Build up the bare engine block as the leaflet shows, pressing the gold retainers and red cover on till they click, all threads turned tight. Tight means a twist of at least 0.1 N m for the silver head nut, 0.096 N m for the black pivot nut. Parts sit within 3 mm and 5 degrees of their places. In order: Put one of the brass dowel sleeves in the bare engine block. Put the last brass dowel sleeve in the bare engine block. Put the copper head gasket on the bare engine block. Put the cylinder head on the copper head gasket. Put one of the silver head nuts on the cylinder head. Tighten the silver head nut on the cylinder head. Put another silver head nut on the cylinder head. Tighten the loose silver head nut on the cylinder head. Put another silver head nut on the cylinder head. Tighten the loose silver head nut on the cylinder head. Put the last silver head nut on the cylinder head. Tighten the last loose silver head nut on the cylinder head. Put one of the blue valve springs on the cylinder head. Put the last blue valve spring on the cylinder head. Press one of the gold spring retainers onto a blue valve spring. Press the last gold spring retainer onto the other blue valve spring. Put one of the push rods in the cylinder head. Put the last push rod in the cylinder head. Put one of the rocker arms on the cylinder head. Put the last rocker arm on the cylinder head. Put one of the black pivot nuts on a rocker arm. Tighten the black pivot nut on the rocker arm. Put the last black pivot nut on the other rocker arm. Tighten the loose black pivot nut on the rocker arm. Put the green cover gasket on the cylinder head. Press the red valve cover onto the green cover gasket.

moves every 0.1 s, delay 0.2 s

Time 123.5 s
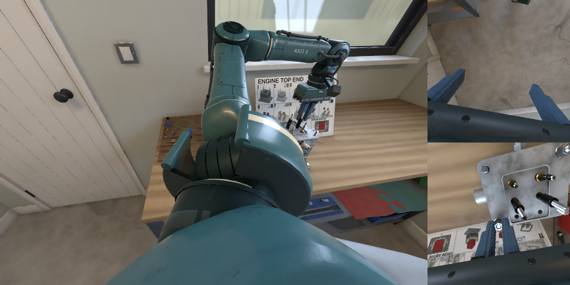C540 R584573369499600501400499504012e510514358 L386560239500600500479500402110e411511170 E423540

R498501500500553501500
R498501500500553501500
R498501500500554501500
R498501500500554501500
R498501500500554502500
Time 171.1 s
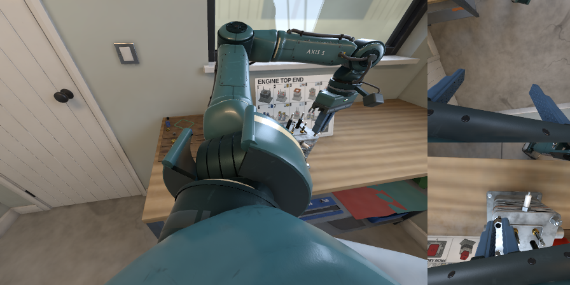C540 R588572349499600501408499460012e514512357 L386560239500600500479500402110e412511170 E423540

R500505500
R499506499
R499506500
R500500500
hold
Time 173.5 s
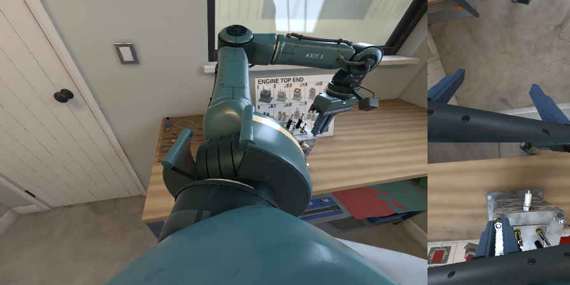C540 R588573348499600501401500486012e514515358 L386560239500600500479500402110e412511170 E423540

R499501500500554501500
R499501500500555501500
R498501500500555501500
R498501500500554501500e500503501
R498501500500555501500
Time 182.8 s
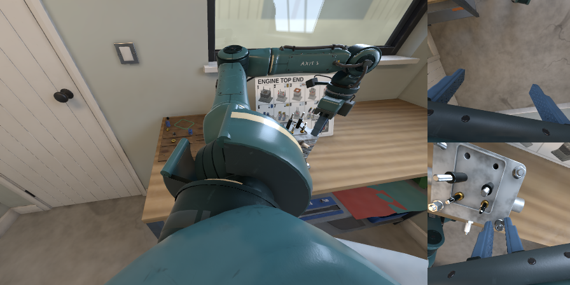C540 R588574348499600501561500579019e514523360 L386560239500600500479500402110e412511170 E423540

R500500500500446500500
R500500500500445499500
R500500499500445499500
R500500500500445500500
R501500500500445500500
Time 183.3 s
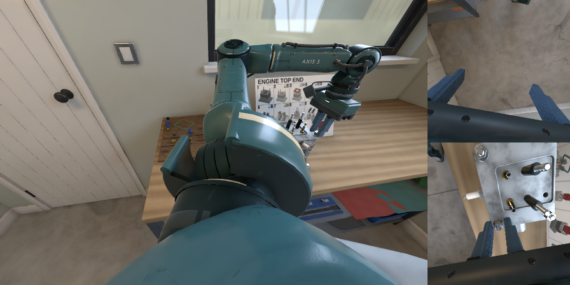C540 R588574348499600501461499592019e514520359 L386560239500600500479500402110e412511170 E423540

R501499500500445500500
R500500500500445500500
R500500500500449500500
R500500500500469500500
R500500500500488499500
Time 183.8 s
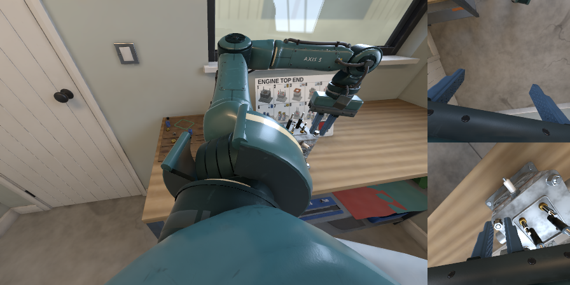C540 R588574348499600501401498514019e514516358 L386560239500600500479500402110e412511170 E423540

hold
R500500500500500500490
R500500500
hold
hold
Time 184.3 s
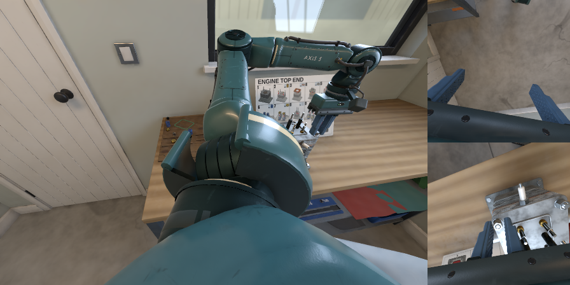C540 R588574348499600501400499494013e514516358 L386560239500600500479500402110e411511170 E423540

R499500500500504500500
R499500500500523501497
R499500500500544501506
R499500500500553501500
R499500500500555500500
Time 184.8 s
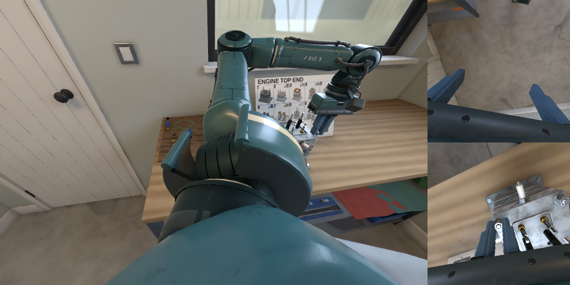C540 R588574348499600501402499518013e514518359 L386560239500600500479500402110e411511170 E423540

R498500500500555501500
R498500500500555501500
R498500500500555501500e499503501
R498500500500555501500
R498500501500555501500
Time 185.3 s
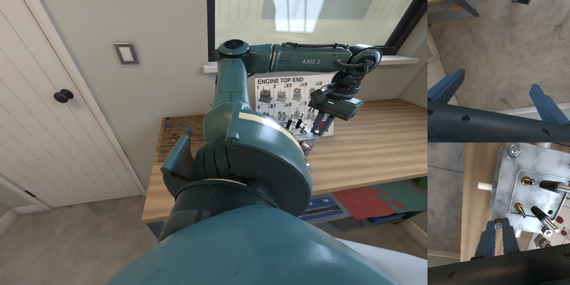C540 R588574348500600501464499593013e514521360 L386560239500600500479500402110e411511170 E423540

R498500501500555501500
R498500501501555501500
R498500501501555501500
R498500501500555501500
R498500501500555501500e499500500
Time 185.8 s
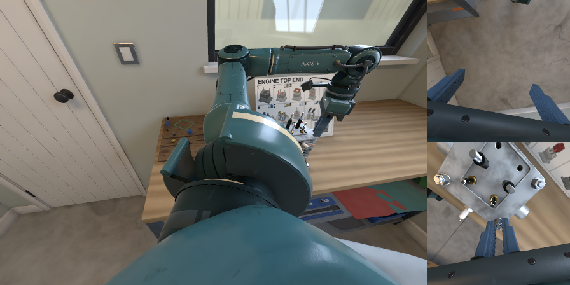C540 R588574348499600501563499578012e514524361 L386560239500600500479500402110e411511170 E423540

R498500502500554500500
R498500502501554500500
R498500502501555501500
R498500502501554501500
R498501502500555501500
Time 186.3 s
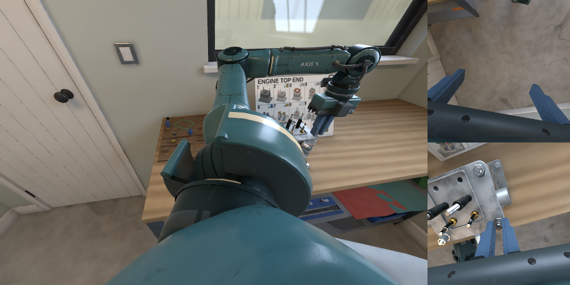C540 R588574348500600501597501476012e514525361 L386560239500600500479500402110e411511170 E423540

R498501502500552501510
R499501502501534501507
R499500501500515500500
R500499499500504500500
R500500500500501500500
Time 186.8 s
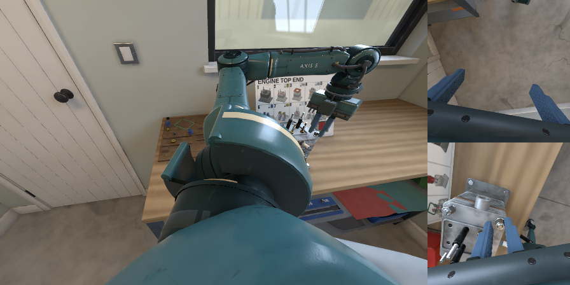C540 R588574348499600502558502418019e515527361 L386560239500600500479500402110e412511170 E423540

R500500500
hold
hold
hold
R500500500500477500500
R500500500500454500500e500495499
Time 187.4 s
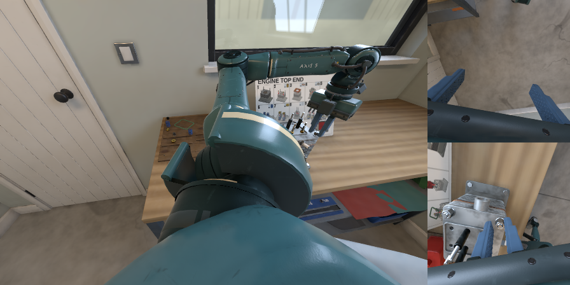C540 R588574348499600501556502417019e515527361 L386560239500600500479500402110e412511170 E423540

R500500500500446500500
R500500500500445500500
R500500500501444500500
R500500500501444500500
R500500500500445499500
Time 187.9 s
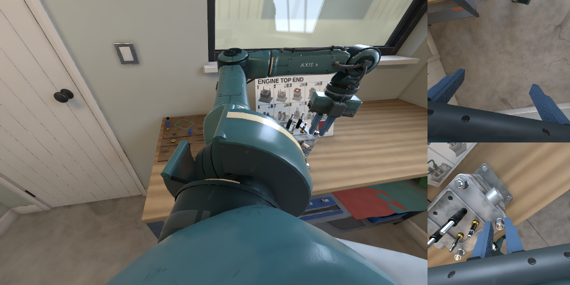C540 R588574348499600501599501489019e514525361 L386560239500600500479500402110e412511170 E423540

R500500500500445499500
R500500500500445500500
R500500500500444500500
R500500500500445500500
R500500500500445500500e500492498
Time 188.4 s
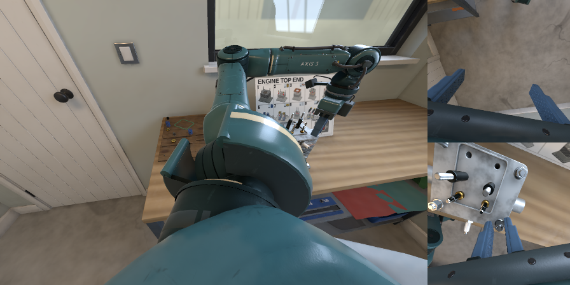C540 R588574348499600502550499586019e514523360 L386560239500600500479500402110e412511170 E423540

R500500500500444500500
R500500500500445500500
R501500500500445499500
R501500500500445499500
R500500499500445500500
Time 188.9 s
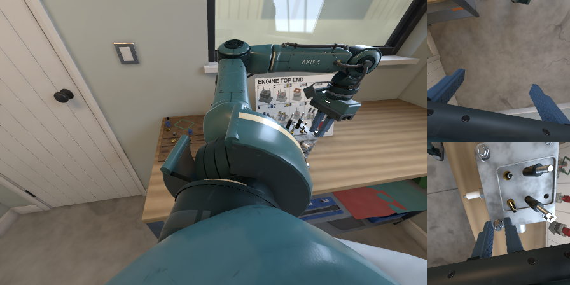C540 R588574348499600501450498587019e514520359 L386560239500600500479500402110e412511170 E423540

R500500500500445500500
R500500500500445500500
R500500500500448499500
R500500500500468499500
R500500500500489500500
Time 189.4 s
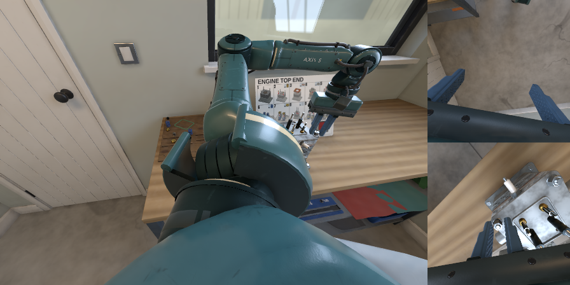C540 R588574348499600501401499511019e514516358 L386560239500600500479500402110e412511170 E423540

R500500500
R500500500500501500490
R500500500500501500500
hold
hold
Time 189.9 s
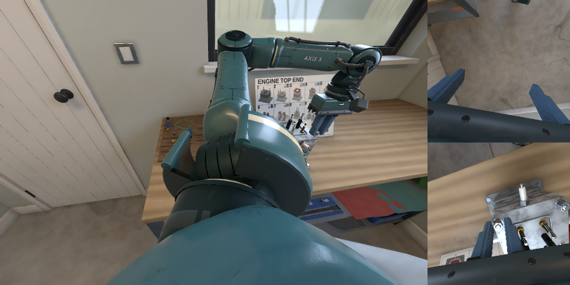C540 R588574348499600501400499493014e514516358 L386560239500600500479500402110e412511170 E423540

R499500500500504500500
R499500500500523500500
R499500500500543501497
R499500500500553501497
R499500500500555501506
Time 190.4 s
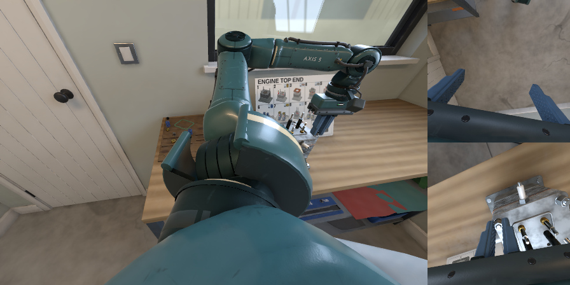C540 R588574348500600501401499517013e514518359 L386560239500600500479500402110e411511170 E423540

R499500500500555501500
R498500500500554501500e499502501
R498500500500554501500
R498500500500555501500
R498500501500554501500
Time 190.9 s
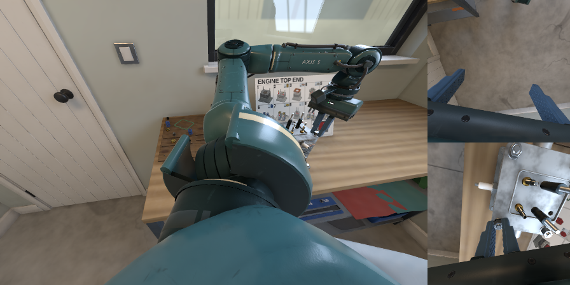C540 R588574348499600501463499593012e514521360 L386560239500600500479500402110e411511170 E423540

R498500501500554501500
R498500501500554501500
R498500501500554501500
R498500501500554501500
R498500501500555501500
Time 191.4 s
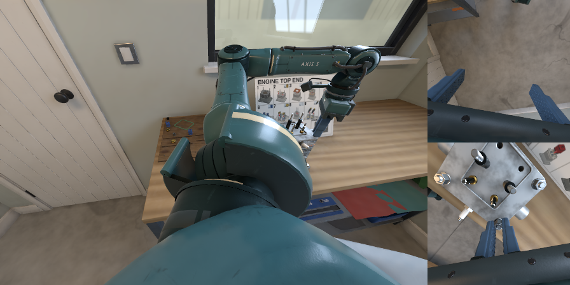C540 R588574348499600501561500579012e514524361 L386560239500600500479500402110e411511170 E423540

R498500501501554500500
R498500502501554500500e498500500
R498500502500554501500
R498500502500554501500
R498500502500555501500
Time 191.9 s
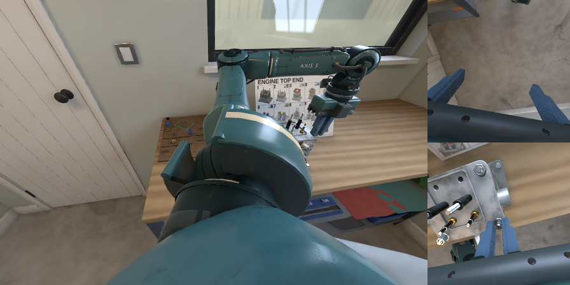C540 R588574348500600501599500488012e514526361 L386560239500600500479500402110e411511170 E423540

R498500502501551501510
R499500502501533500507
R500500500500515500500
R500500500500505500500
hold
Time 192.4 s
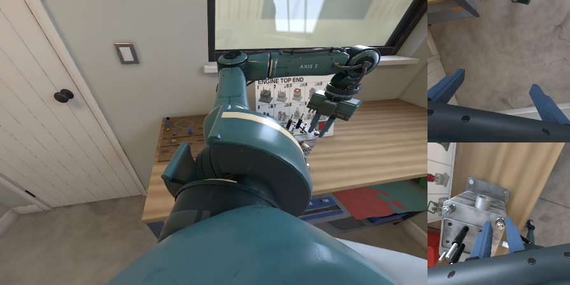C540 R588574348499600502558502419020e515527361 L386560239500600500479500402110e412511170 E423540

hold
hold
hold
R500500500500476500500
R500500500500453500500e500495499
R500500500500446500500
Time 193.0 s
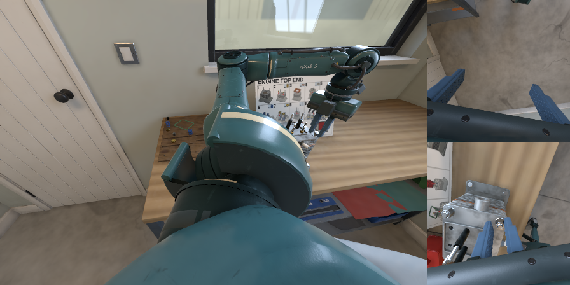C540 R588574348499600502569502428019e514527361 L386560239500600500479500402110e412511170 E423540

R500500499500445500500
R500500500500445500500
R500500500500445500500
R500500500500445499500
R500500500501444499500
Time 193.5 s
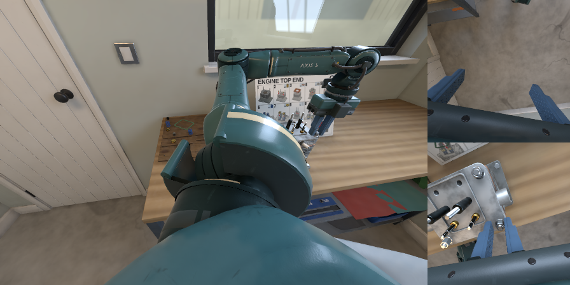C540 R588574348499600501598501522019e514525361 L386560239500600500479500402110e412511170 E423540

R500500500500445500500
R500500500500446500500
R500500500500445500500e500492498
R500500500500445500500
R501499500500445500500
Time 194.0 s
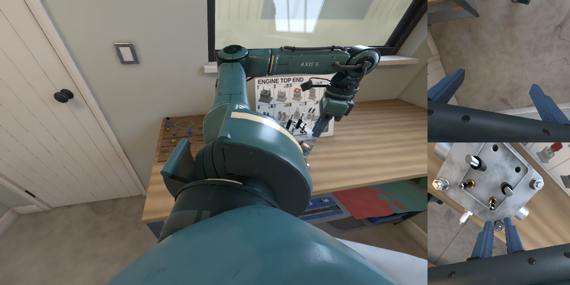C540 R588574348499600502520499598019e514522360 L386560239500600500479500402110e412511170 E423540

R501500500500444499500
R500500500500444499500
R499500499500445500500
R500500499500445500500
R501500500500445500500
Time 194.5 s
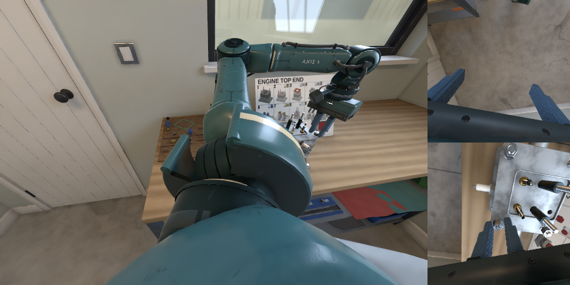C540 R588574348499600502432498573019e514519359 L386560239500600500479500402110e412511170 E423540

R500500501500445499500
R500500500500448499500
R500500499500468500500
hold
hold
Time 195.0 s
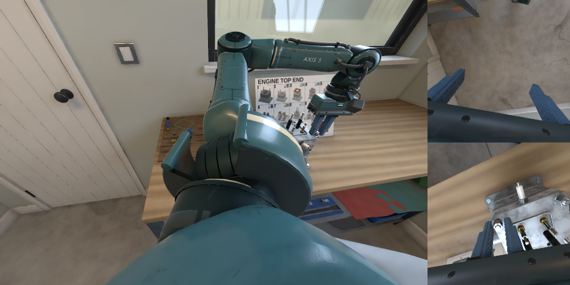C540 R588574348499600502400499491019e514516358 L386560239500600500479500402110e412511170 E423540

R500500500500500500490
hold
hold
hold
R499500500500504500500
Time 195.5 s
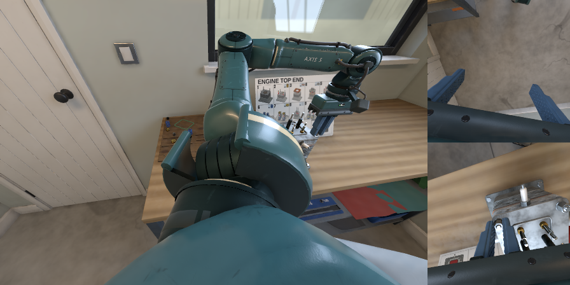C540 R588574348499600502400499491014e514516358 L386560239500600500479500402110e412511170 E423540

R499500500500523500496
R499500500500543500504
R499500501500552501500
R499500501500554501500
R499500501500555501500
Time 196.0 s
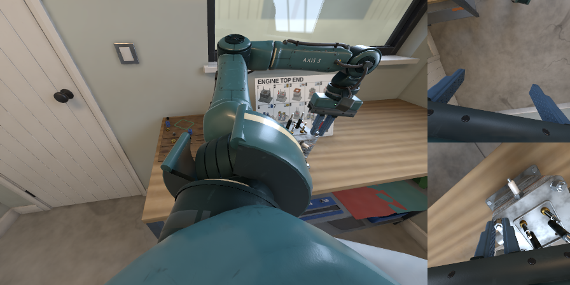C540 R588574348499600501410499543013e514519359 L386560239500600500479500402110e411511170 E423540

R499500501500555501500e500503501
R499500501500554501500
R499500501500554501500
R499500501500554500500
R499500501500555500500
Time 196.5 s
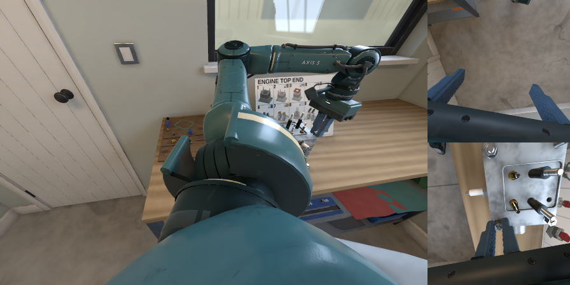C540 R588574348499600501491499600012e514522360 L386560239500600500479500402110e411511170 E423540

R499500501501555500500
R499500501501554501500
R499501501500554501500
R499501501500554501500
R498501501500554500500e499500500
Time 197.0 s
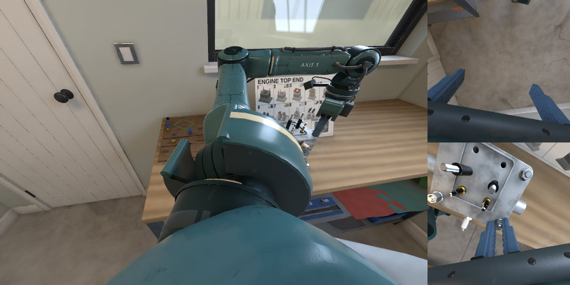C540 R588574348499600501581500559012e514525361 L386560239500600500479500402110e411511170 E423540

R498501501500555500500
R498501501500555501500
R498501501500555501500
R498501501500554501500
R498501501501550501510
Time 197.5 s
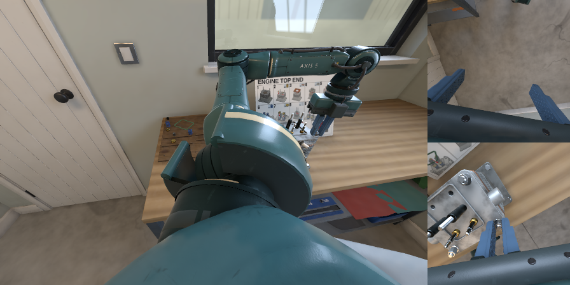C540 R588574348500600501592501460012e514526361 L386560239500600500479500402110e411511170 E423540

R498501501501533501507
R499500501500514500500
R500500500500505500500
hold
hold
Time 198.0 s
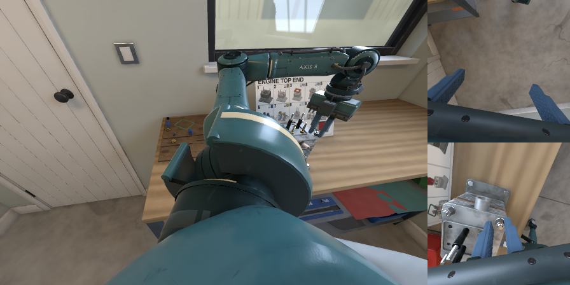C540 R588575348499600502559502419019e514527361 L386560239500600500479500402110e412511170 E423540

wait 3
R500500500500476500500e499495499
R500500500500453500500
R500499500500445499500
R500499500500445499500
R500500500500445500500
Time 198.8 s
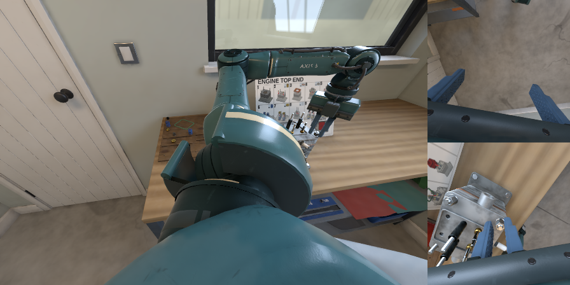C540 R588575348499600502588502453019e514525361 L386560239500600500479500402110e412511170 E423540

R500500500500445500500
R500500500500445500500
R500500500500445500500
R500500500500444500500
R500500500500445499500
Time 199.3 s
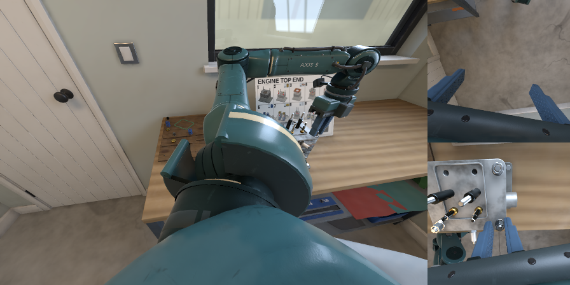C540 R588574348499600501585500553019e514524361 L386560239500600500479500402110e412511170 E423540

R500500500500445499500
R500500499500445500500
R501499500500445500500e501493498
R501499500500445500500
R500500500500445500500
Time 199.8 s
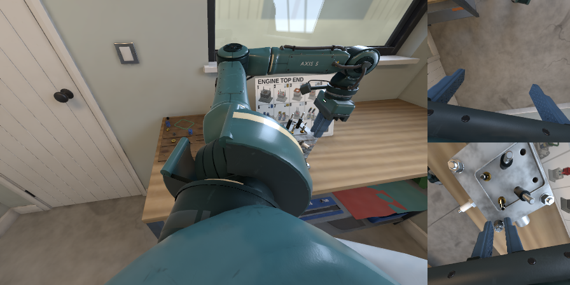C540 R588574348499600501496499600019e514521360 L386560239500600500479500402110e412511170 E423540

R500500500500445500500
R500500500500444500500
R500500500500445499500
R500500500500446499500
R500500499500449500500
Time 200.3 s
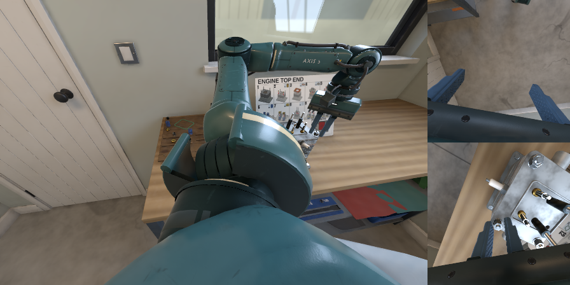C540 R588574348499600501411498546019e514518359 L386560239500600500479500402110e412511170 E423540

R500499500500467500500
hold
R500500500
R500501500500500500481
hold
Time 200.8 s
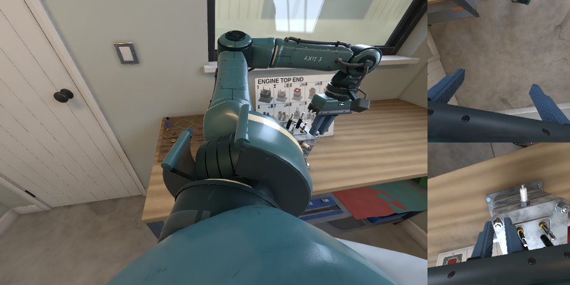C540 R588574348499600501401499489019e514516358 L386560239500600500479500402110e412511170 E423540

R500500500
hold
R499500500500504500500
R499500500500522500500
R499500500500541501500
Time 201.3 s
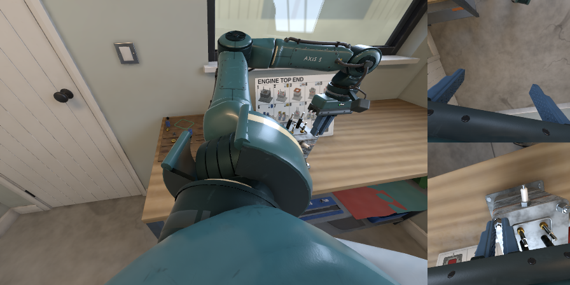C540 R588574348499600501400499491012e514516358 L386560239500600500479500402110e412511170 E423540

R499500500500549501500
R499500500500551501500
R498500500500552501500
R498500500500552501500e500502501
R498500500500551501500
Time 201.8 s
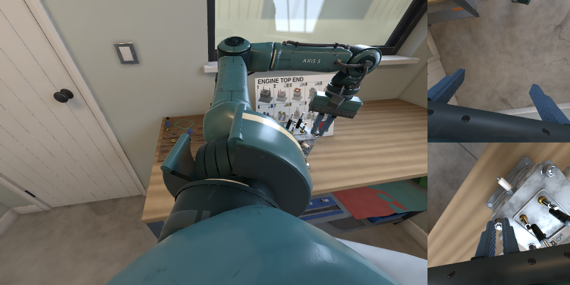C540 R588574348499600501422499563012e514520360 L386560239500600500479500402110e412511170 E423540

R498500500500552501500
R498500500500551501500
R498500501500552501500
R498500501500552501500
R498500501501551501500
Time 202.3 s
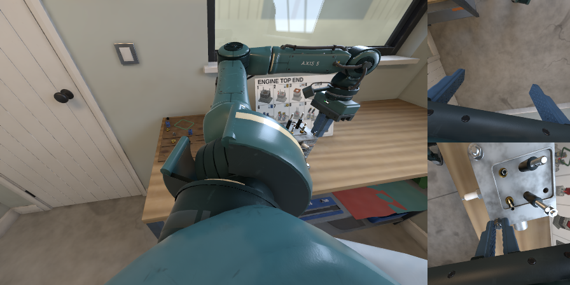C540 R588575348500600501508499600012e514523360 L386560239500600500479500402110e411511170 E423540

R498500501501551501500
R498500501501551501500
R498500502500552501500
R498500502500552501500
R498500502501551501500e499500500
